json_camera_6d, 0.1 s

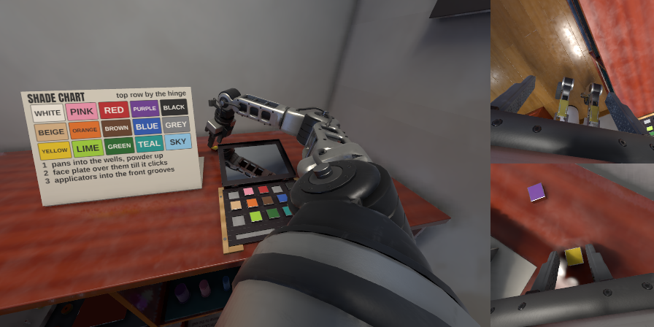R -127 -89 685, -37 57 73, 60 -45 66, 42. L -422 89 41, 0 82 57, 50 -49 72, 110. Base. Head -60 34. Camera 350, 0 -82 -57
{"right": {"position": [-0.127, -0.089, 0.685], "rotation": [-0.706, -0.685, 0.179, 0.602, -0.448, 0.661], "gripper": 0.042}, "left": {"position": [-0.422, 0.089, 0.041], "rotation": [-0.869, -0.280, 0.408, 0.495, -0.492, 0.716], "gripper": 0.110}, "base": [0.000, 0.000, 0.000], "head": [-1.052, 0.601]}

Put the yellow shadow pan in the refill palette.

{"right": {"position": [-0.127, -0.079, 0.692], "rotation": [-0.715, -0.677, 0.177, 0.595, -0.456, 0.662], "gripper": 0.042}, "left": {"position": [-0.422, 0.089, 0.041], "rotation": [-0.869, -0.281, 0.408, 0.495, -0.492, 0.716], "gripper": 0.110}, "base": [0.000, 0.000, 0.000], "head": [-1.050, 0.600]}
